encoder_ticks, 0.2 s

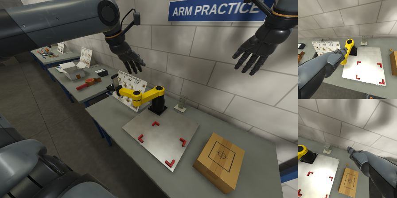R joints 102 54 -56 69 -91 106 -108, 576 -81 546, -22 36 -90, 82 -44 -38, 26, tips 58 103 74, 33 138 102, 6 152 102, -22 144 97. L joints -1 120 34 117 124 -84 67, 449 265 499, -25 -34 -90, -87 -32 37, 28, tips 58 -103 74, 33 -143 97, 6 -153 101, -22 -144 97. Torso joints 653. Base. Head 26 38. Camera 128 38 681, 71 35 -61, 44 -90 0
3208,2663,1405,2833,1016,3250,825,26,58,103,74,33,138,102,6,152,102,-22,144,97,2035,3415,2438,3379,3455,1095,2814,28,58,-103,74,33,-143,97,6,-153,101,-22,-144,97,653,0,0,2048,2347,2478

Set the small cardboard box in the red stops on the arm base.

3209,2662,1405,2833,1016,3251,826,26,58,103,74,34,142,97,6,152,102,-22,143,97,2037,3410,2438,3380,3452,1092,2814,29,58,-103,74,33,-143,96,6,-153,102,-22,-144,98,653,0,0,1998,2347,2478
